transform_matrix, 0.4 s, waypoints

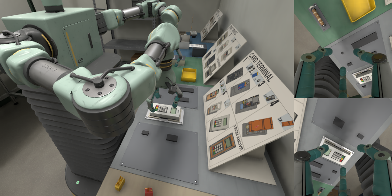R 444 -68 122, 1 0 -100, -100 0 -1, 82, tips 0 -49 146, 43 25 146, -42 25 147. L 421 271 134, 0 0 -100, 100 1 0, 62, tips 0 39 147, 34 -19 147, -34 -20 147. Base. Camera 517 -521 486, -23 77 -60, 97 26 -3
right matrix: -0.002 -1.000 0.007 0.444 -1.000 0.002 0.004 -0.068 -0.004 -0.007 -1.000 0.122; gripper: 0.082; thumb: 0.000 -0.049 0.146; index: 0.043 0.025 0.146; middle: -0.042 0.025 0.147
left matrix: -0.005 1.000 0.003 0.421 1.000 0.005 0.001 0.271 0.001 0.003 -1.000 0.134; gripper: 0.062; thumb: 0.000 0.039 0.147; index: 0.034 -0.019 0.147; middle: -0.034 -0.020 0.147
base: 0.000 0.000 0.000

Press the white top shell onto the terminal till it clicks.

right matrix: 0.000 -1.000 0.001 0.421 -1.000 0.000 0.000 -0.118 0.000 -0.001 -1.000 0.143; gripper: 0.083; middle: -0.043 0.025 0.147
left matrix: -0.006 1.000 0.002 0.422 1.000 0.006 0.002 0.271 0.002 0.002 -1.000 0.134; gripper: 0.063
